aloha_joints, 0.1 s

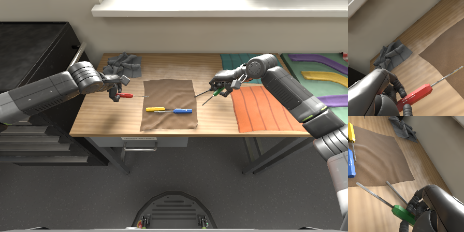R joints 55 39 -50 82 69 -62 -15, 577 -199 817, 0 0 -100, 72 70 0, 6, tips 18 32 106, 18 60 108, 7 45 63, -10 42 56, -22 42 51. L joints 71 53 -78 104 44 -64 58, 540 234 838, 0 0 -100, -100 1 0, 5, tips 18 -32 106, 18 -60 108, 7 -45 63, -11 -43 56, -22 -42 51. Torso joints 260. Base. Head 0 52. Camera 101 0 1337, 56 0 -83, 0 -100 0
[1.233, 0.919, -1.365, 1.820, 0.770, -1.123, 1.016, 0.06, 0.018, -0.032, 0.106, 0.018, -0.060, 0.108, 0.007, -0.045, 0.063, -0.011, -0.043, 0.056, -0.022, -0.042, 0.051, 0.966, 0.689, -0.872, 1.436, 1.202, -1.080, -0.270, 0.06, 0.018, 0.032, 0.106, 0.018, 0.060, 0.108, 0.007, 0.045, 0.063, -0.010, 0.042, 0.056, -0.022, 0.042, 0.051, 0.260, 0.000, 0.000, 0.000, 0.000, 0.907]

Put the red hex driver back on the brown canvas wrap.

[1.233, 0.919, -1.365, 1.820, 0.770, -1.123, 1.015, 0.00, 0.017, -0.036, 0.103, 0.019, -0.053, 0.104, 0.007, -0.044, 0.063, -0.011, -0.043, 0.056, -0.022, -0.042, 0.051, 0.980, 0.660, -0.902, 1.513, 1.084, -1.130, -0.064, 0.00, 0.019, 0.038, 0.103, 0.019, 0.054, 0.104, 0.007, 0.045, 0.063, -0.010, 0.042, 0.057, -0.022, 0.042, 0.050, 0.260, 0.000, 0.000, 0.000, -0.002, 0.906]
